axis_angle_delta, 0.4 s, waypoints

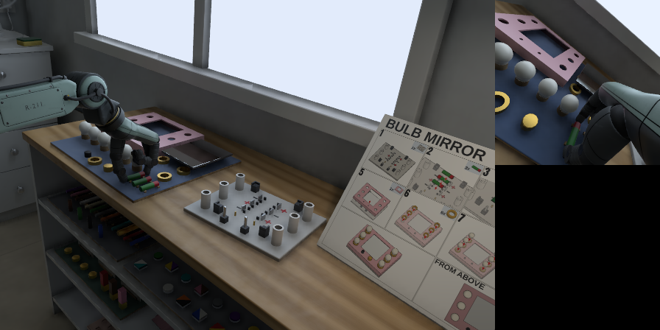R 488 70 27, 0 0 -100, 100 0 0, 28, tips 19 24 148, 19 90 150, 8 52 85, -13 49 75. Base. Camera -21 -716 498, 69 58 -43, 67 -74 9

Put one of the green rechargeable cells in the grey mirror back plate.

position: 0.0 0.0 0.3; rotation: -0.15 0.97 -0.18 0.2; gripper: 1.3; thumb: 0.0 0.4 0.0; index: 0.0 -0.5 -0.1; middle: 0.0 0.1 -0.2; ring: 0.0 0.0 -0.1
base: 0.0 0.0 0.0
